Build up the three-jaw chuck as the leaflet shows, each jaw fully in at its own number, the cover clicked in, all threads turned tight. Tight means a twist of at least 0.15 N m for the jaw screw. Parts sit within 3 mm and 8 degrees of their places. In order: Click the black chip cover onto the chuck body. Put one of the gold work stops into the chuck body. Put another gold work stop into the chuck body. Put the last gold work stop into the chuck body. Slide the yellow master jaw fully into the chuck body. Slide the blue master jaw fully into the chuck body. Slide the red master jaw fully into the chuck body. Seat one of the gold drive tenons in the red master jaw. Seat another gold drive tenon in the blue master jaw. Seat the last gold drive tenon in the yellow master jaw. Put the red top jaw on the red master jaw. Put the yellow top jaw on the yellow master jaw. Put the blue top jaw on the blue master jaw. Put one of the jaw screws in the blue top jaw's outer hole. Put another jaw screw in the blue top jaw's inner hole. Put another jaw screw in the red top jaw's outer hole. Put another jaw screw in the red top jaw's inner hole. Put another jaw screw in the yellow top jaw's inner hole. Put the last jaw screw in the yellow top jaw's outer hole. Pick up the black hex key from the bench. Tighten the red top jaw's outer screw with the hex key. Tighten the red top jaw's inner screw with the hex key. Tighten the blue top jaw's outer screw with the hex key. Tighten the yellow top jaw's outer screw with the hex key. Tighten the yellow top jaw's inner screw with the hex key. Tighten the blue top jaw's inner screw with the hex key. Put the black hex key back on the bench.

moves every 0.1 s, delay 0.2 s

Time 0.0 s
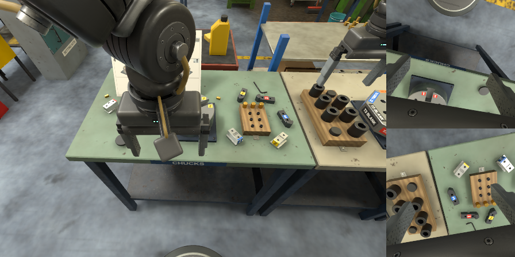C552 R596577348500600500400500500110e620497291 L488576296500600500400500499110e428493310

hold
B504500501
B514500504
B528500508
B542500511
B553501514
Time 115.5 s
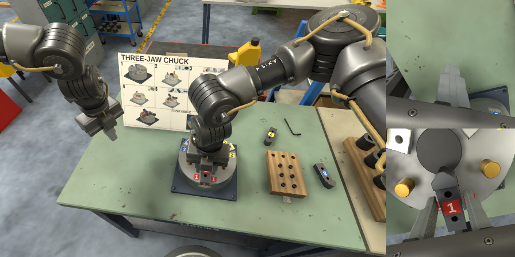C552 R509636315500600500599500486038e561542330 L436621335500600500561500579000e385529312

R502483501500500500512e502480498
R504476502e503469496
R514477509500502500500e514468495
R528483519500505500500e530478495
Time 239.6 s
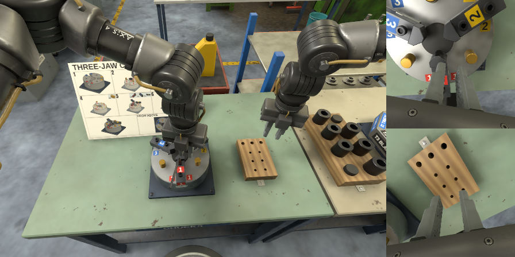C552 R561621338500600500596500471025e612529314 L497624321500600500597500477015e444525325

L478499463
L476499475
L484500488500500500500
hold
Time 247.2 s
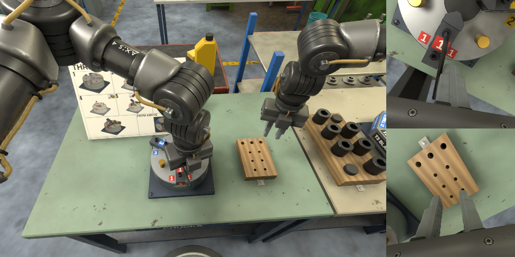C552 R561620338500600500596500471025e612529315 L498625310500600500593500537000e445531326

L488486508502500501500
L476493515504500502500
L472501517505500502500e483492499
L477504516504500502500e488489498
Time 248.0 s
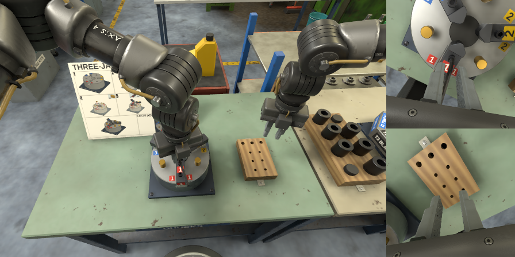C552 R561620338500600500596500471025e612529315 L488623317497600506593501537018e439524325

L500509500
hold
L500500499
hold
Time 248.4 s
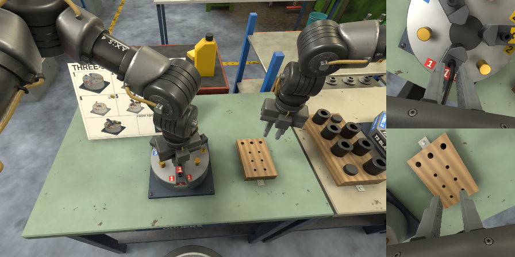C552 R561621338500600500596500471025e612529314 L489627317497600506593501537018e440527326

hold
hold
hold
L501500501
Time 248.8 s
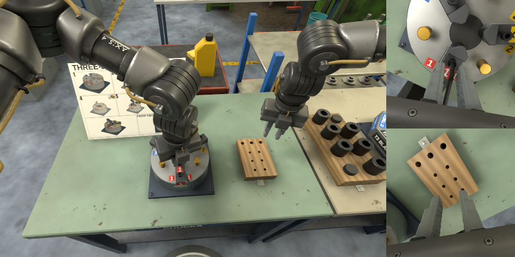C552 R561621338500600500596500471025e612530315 L488627317497600506593501537018e439527326

hold
hold
hold
hold
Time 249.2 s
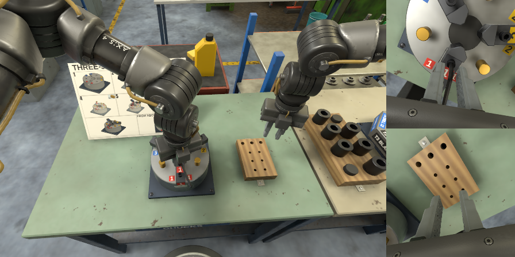C552 R561621338500600500596500471025e612530315 L489627317497600506593501537018e440527326

hold
L500499500500500500482
hold
hold
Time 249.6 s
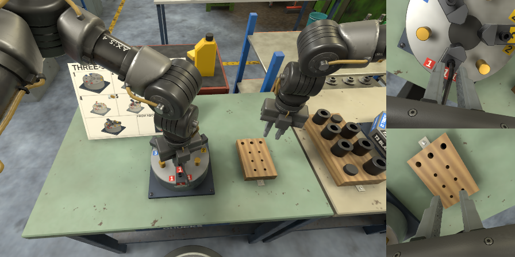C552 R561621338500600500596500471025e612529315 L489627317497600506593501537018e440527326

hold
L500500499500501500500
L499501500498512499500
L498501501496527499500
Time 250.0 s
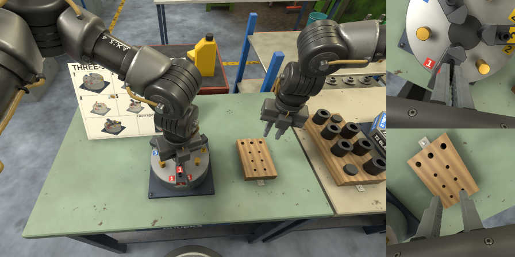C552 R561621338500600500596500471025e612530315 L489627317497600506593501536005e440527326

L498502501495537499500
L498503501496541500500
L498503501498542500500
L499503501499542500500e502494498
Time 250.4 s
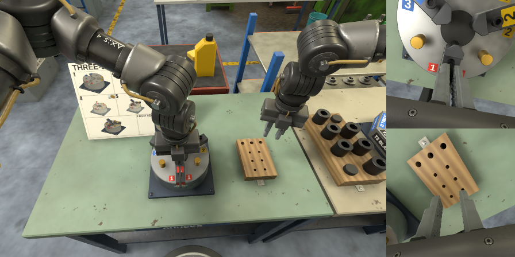C552 R561621338500600500596500471025e612530315 L488627318500600501600500495005e437527326

L499503502500542500500
L499503502500542500500
L499503502500543500500
L499503502500542500500
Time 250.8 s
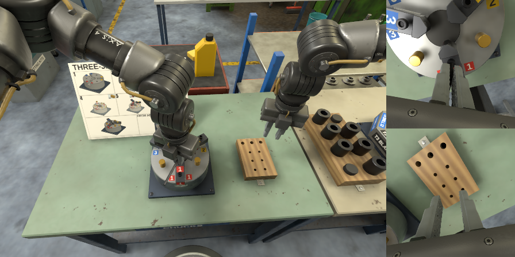C552 R561620338500600500596500471025e612529315 L488627318499600501583501445005e437524326

L500503502500531500500
hold
L499503502499506499500
hold
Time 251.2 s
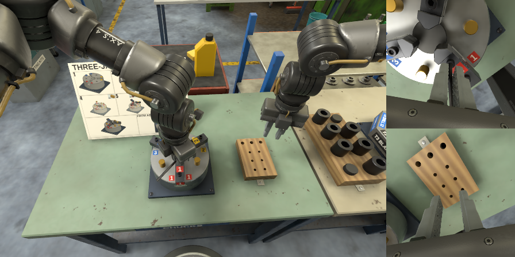C552 R561620338500600500596500471025e612529315 L488627318499600501557501418009e438523326

hold
hold
L499501502500482499500
L499500502500465499500
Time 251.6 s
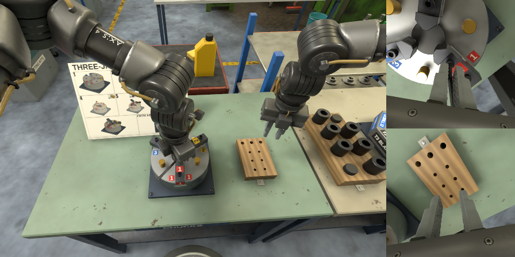C552 R561620338500600500596500471025e612529315 L488627318499600500556501417009e437523326

L499494502500468499500
L497488503500486500500e496489497
L489486511500499500500
L481490520500503500500
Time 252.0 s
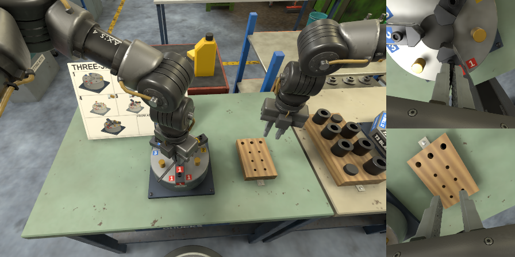C552 R561621338500600500596500471025e612529314 L488625318500600500581500441005e436523325

L470494530500505500500
L465495537500505500500
L465496536500505500500
L470497531500504500500
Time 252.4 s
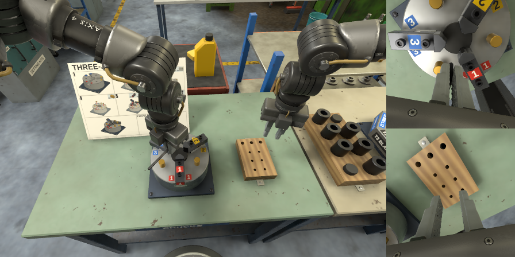C552 R561621338500600500596500471025e612529315 L480622327500600500578500437005e429521324

L478497522500503500500
L484497516500502501500
L492499509
hold
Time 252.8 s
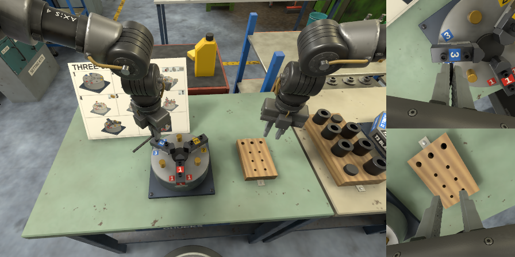C552 R561621338500600500596500471025e612529315 L469621338500600500575499433005e418520323

hold
hold
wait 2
L500502501496500504500
L500504502491500508500
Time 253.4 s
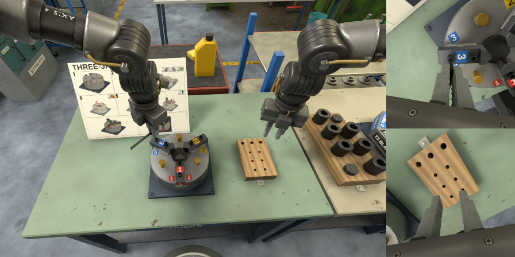C552 R561621338500600500596500471025e612529315 L468621339499600500574500433005e417520323

L502506502487500511500
L502506502487500512500
L502506501491500509500
L500505500
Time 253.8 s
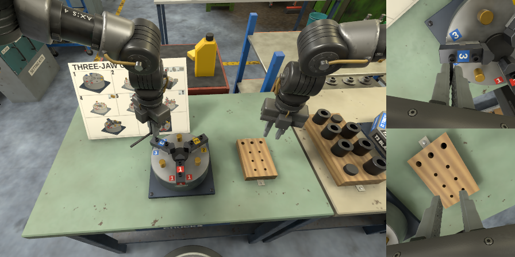C552 R561621338500600500596500471025e612529315 L468622340489599488574500433005e429522325

L499504499
L498503499
L500502500
hold
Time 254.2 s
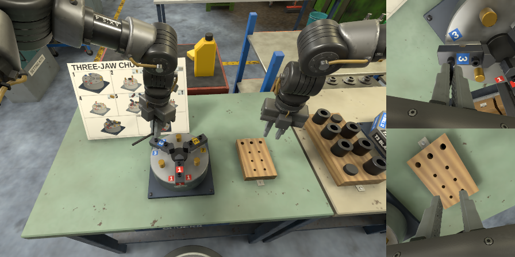C552 R561621338500600500596500471025e612529315 L468624340484597482574500433005e433524325

L501502501504501496500
L499501500509501492500
L498501499512500488500e461495496
L498501498512500488500
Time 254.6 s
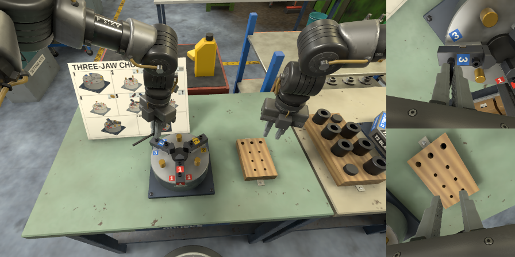C552 R560621338500600500596500471025e611529314 L468625340486598485574501432005e428524325

L499502498508500491500
L499503499505500495500
L500503499
hold
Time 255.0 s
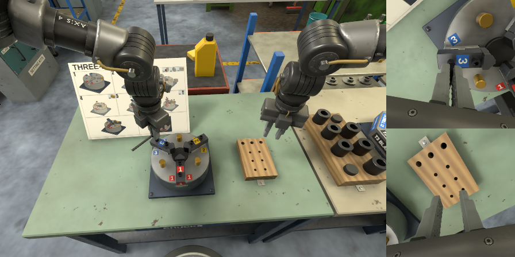C552 R561621338500600500596500471025e612529315 L468625340499600499574500432005e419523324

hold
L500501500500500500511
hold
hold
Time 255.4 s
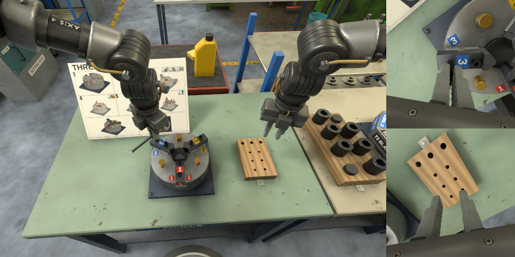C552 R561621338500600500596500471025e612529315 L467625340500600501574500433005e417523324

hold
L501499501
L508497508
L516495513499500501500
L526496501
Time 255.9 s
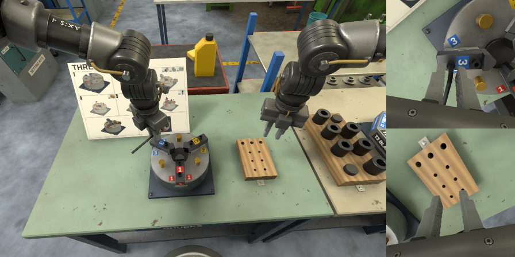C552 R561621338500600500596500471025e612529315 L468626340500600501574500433016e418523324

L528498483500500500484
L510499467500500500500
L485499464
L466499471e469494494
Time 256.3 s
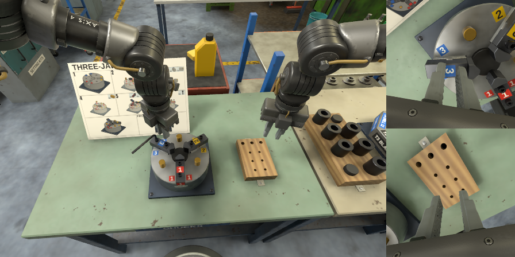C552 R561621338500600500596500471025e612529314 L476624340500600500574500433016e425523324

L462500483e466495493
L474500493e477496494
hold
L500500499
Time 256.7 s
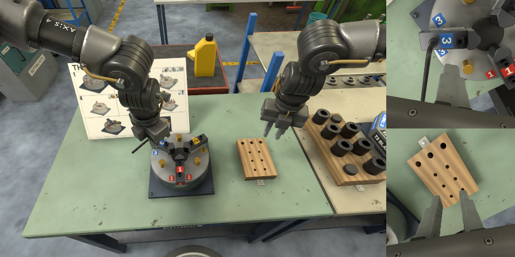C552 R561621338500600500596500471025e612529315 L467624329500600500574500433000e416522323

hold
L500500500
L494501503
L485501508
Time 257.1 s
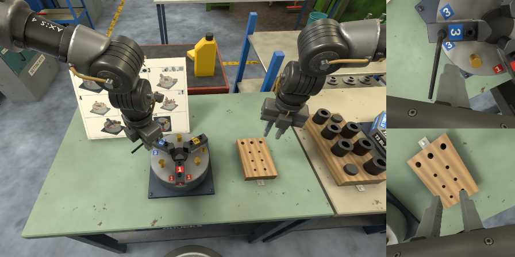C552 R560620338500600500596500471025e611529314 L464624328500600500574500433000e413521322

L479501519
L478500532
L490500544500499500500
L510500551500497500500
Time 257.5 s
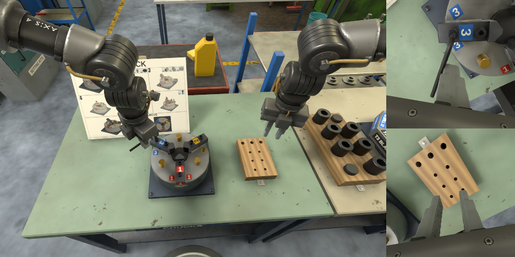C552 R561620338500600500596500471025e612529315 L459624333500600500574500433000e408522321

L533500542500496500500
L552500523501496500500
L555500493501496500500e545501507
L545500464501496500500
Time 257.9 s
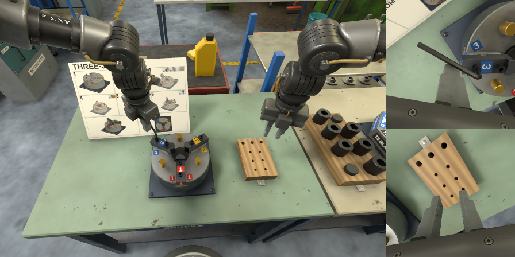C552 R561620338500600500596500471025e613529315 L462624349500600499576499435000e416524323

L518499448501496500500
L487500444500496500500
L461500460500495500500
L446500485500495499500
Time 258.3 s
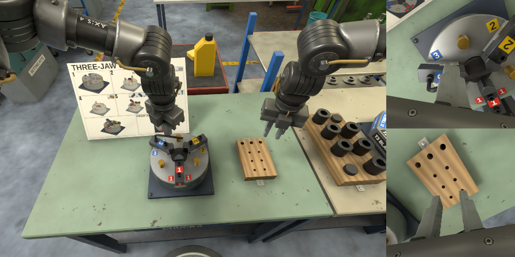C552 R560621338500600500596500471025e611529315 L478625337499600500580501440000e424524325

L447500514500495500500
L461501539499496500500e471501493
L488501552499496500500e501502501
L518500553500496500500
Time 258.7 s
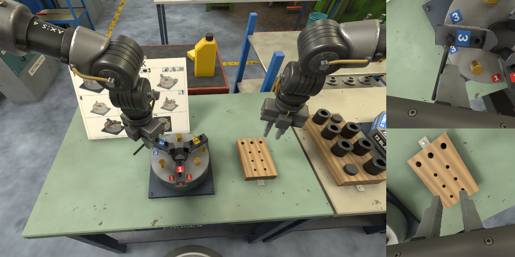C552 R561620338500600500596500471025e612529315 L460625333500600501583500445000e408524322

L542500536500496500500
L556500510500496501500
L552500480501496500500
L535500455501495500500
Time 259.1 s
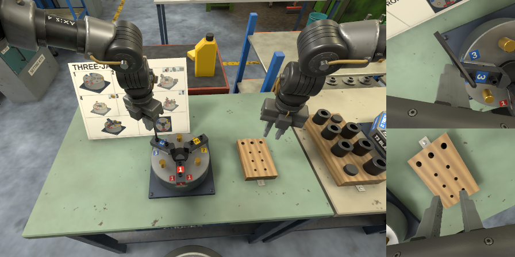C552 R561621338500600500596500471025e612529314 L464625350500600499586500449000e417526324

L505500446501495500500
L476500449500496500500e473494495
L454500470500496499500
L444500496499496499500
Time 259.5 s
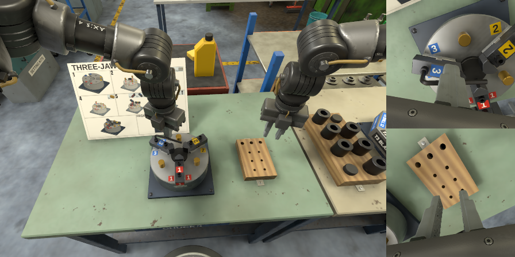C552 R560621338500600500596500471025e611530315 L477625335499600501589501455000e422526325

L452500524499495500500
L471500546499495501500
L500500554500496501500
L529500549500496500500
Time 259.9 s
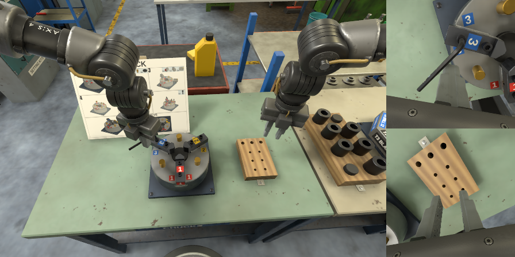C552 R561620338500600500596500471025e613529315 L459625335500600500592500460000e407526322

L548501526501496500500
L556500497501496500500e549503509
L545500469501496500500e533498504
L525499449500496500500
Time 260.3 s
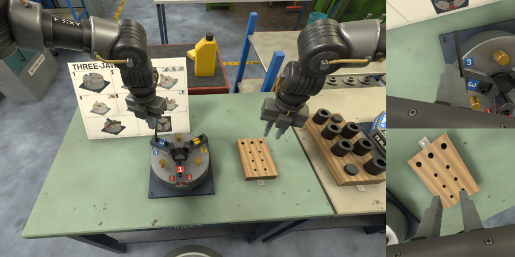C552 R561620338500600500596500471025e612529314 L467625350500600499594500465000e418528325

L493500446500495500500
L466500455500495500500
L448501480500495500500
L443501508500496500500
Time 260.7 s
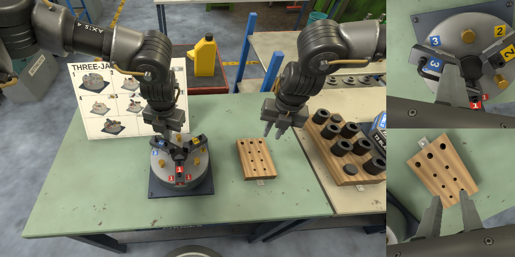C552 R560621338500600500596500471025e611529315 L477625335499600500595501470000e424528326

L457500534499496500500
L481500552499496500500e492500498
L513500552500496500500
L539500541501496500500
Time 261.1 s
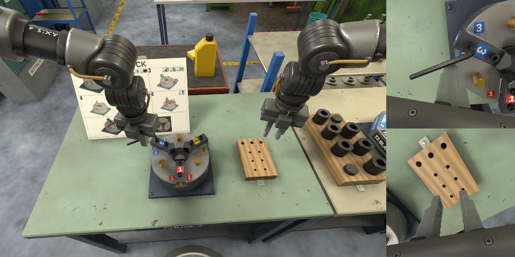C552 R561620338500600500596500471025e612529315 L459626335500600500597500476000e407528322

L555500515501496500500
L556500486500496500500
L537500460500495500500
L512500445500495500500
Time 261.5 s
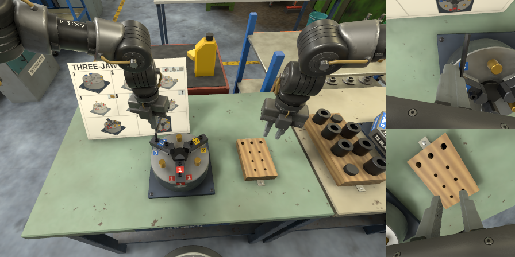C552 R561621338500600500596500471025e612529314 L471626349500600500598500482000e423530326

L488500448e482496497
L473500463500498500500
L474500480
L485500492
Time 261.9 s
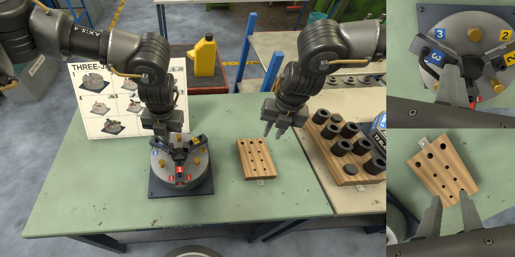C552 R561620338500600500596500471025e612529315 L475626332500600500599500487000e420529326

hold
hold
hold
hold
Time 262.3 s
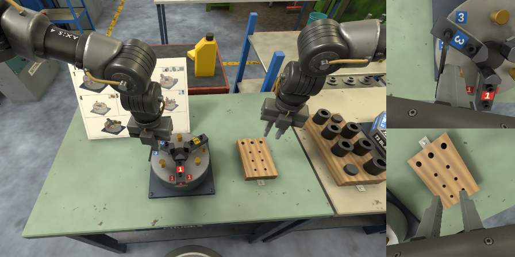C552 R561620338500600500596500471025e612529314 L470626328500600500599500488000e416529325

L499500499
hold
hold
L507497499
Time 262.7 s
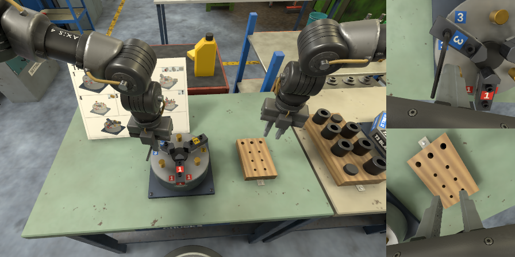C552 R561620338500600500596500471025e612529315 L470626328500600500599500488000e416529325

L513493498500500500518
L511486498
L503482501
L493486513502501500500
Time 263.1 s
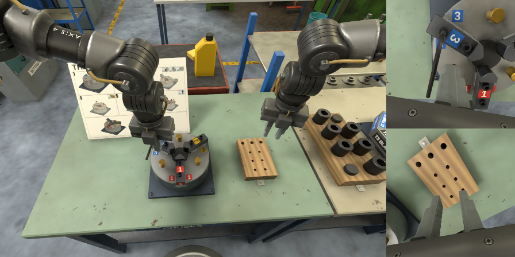C552 R561620338500600500596500471025e612529314 L473624328500600500599500488009e419527325

L486494524504502499500
L484501529505503499500
L486505526504502499500
L492510515
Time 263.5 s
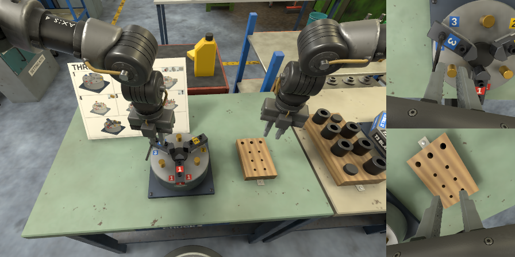C552 R561620338500600500596500471025e612529315 L470620334500600503599500486018e414525324

L498514506
L501515500
L500513500
L500508499
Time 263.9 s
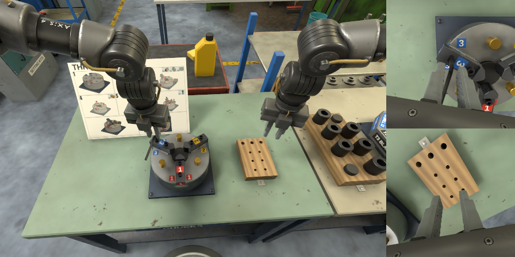C552 R561620338500600500596500471025e612529314 L468623339501600506599500485018e413528324

hold
L500500500
L500500500
hold
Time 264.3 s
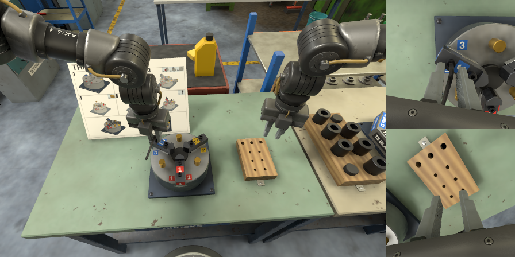C552 R561620338500600500596500471025e612529314 L468627339501600506599500485018e413530325

hold
L500500500501500500482
hold
hold
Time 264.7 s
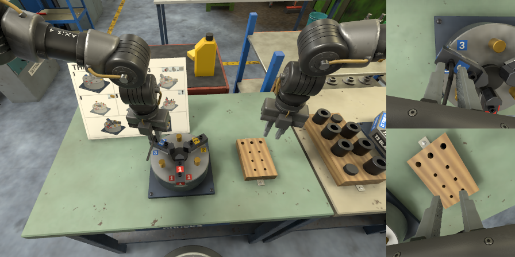C552 R561620338500600500596500471025e612529315 L468627339501600506599500485018e413530325

hold
L500499500499502500500
L500500500498514501500e502496500
L500501500496528501500
